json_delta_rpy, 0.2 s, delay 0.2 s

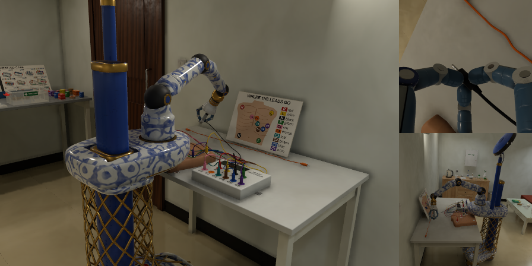R 623 287 105, -7 56 -82, 12 -81 -57, 10, tips 0 -12 130, 12 6 132, -12 5 132. Base. Camera -838 -1101 614, 69 66 -28, 70 -72 3

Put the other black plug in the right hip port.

{"arm": {"position": {"x": -0.5, "y": -0.1, "z": 7.4}, "grip": 0.00, "middle": {"middle_x": 0.8, "middle_y": 0.7, "middle_z": -0.9}}}
